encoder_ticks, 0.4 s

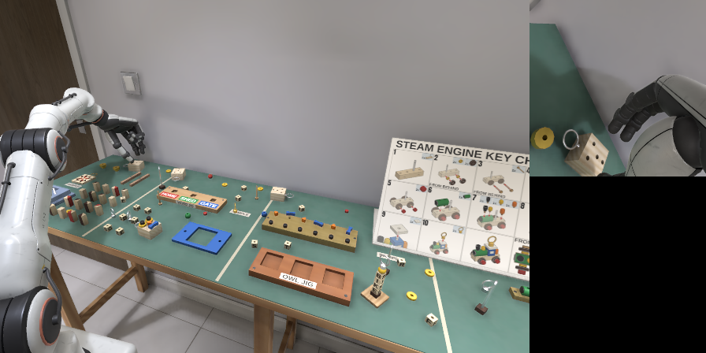R joints -32 51 41 -57 71 5, 818 322 68, 9 -39 -92, 98 18 2, 57, tips 21 27 177, 34 106 178, 9 106 178, -14 57 94, -31 56 84. Torso joints 364. Camera -124 -455 530, 87 19 -45, 23 -97 2
1685,2632,2520,1403,2858,2104,57,21,27,177,34,106,178,9,106,178,-14,57,94,-31,56,84,364

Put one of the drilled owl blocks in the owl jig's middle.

1682,2636,2521,1396,2856,2112,57,21,28,177,34,106,178,9,105,178,-14,57,94,-30,56,84,364
